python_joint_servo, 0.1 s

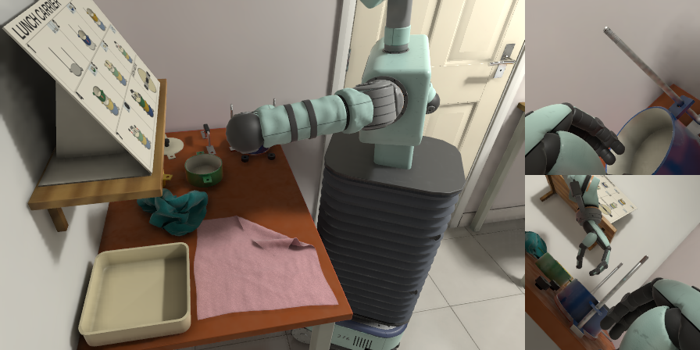R joints -32 28 -11 132 101 -21 -74, 302 -174 42, 59 41 -70, 58 39 72, 22, tips 13 22 105, 18 56 106, 4 56 105. L joints 79 52 -92 121 22 -39 86, 442 0 95, 20 -27 -94, -56 75 -34, 21, tips 13 -23 104, 18 -56 105, 3 -56 106. Torso joints 243. Base. Camera 63 1074 753, 25 -76 -59, -95 -32 1
right.servo_j([-0.560, 0.493, -0.186, 2.299, 1.771, -0.358, -1.297])
right.gripper.move(0.022)
right.move_thumb(0.013, 0.022, 0.105)
right.move_index(0.018, 0.056, 0.106)
right.move_middle(0.004, 0.056, 0.105)
left.servo_j([1.384, 0.913, -1.605, 2.105, 0.384, -0.682, 1.507])
left.gripper.move(0.021)
left.move_thumb(0.013, -0.023, 0.104)
left.move_index(0.018, -0.056, 0.105)
left.move_middle(0.003, -0.056, 0.106)
torso.move(0.243)
base.move(0.000, 0.000, 0.000)

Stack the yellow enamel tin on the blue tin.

right.gripper.move(0.021)
right.move_thumb(0.012, 0.022, 0.105)
right.move_index(0.017, 0.056, 0.105)
left.servo_j([1.325, 0.893, -1.547, 2.134, 0.414, -0.897, 1.624])
base.move(0.000, 0.000, -0.001)
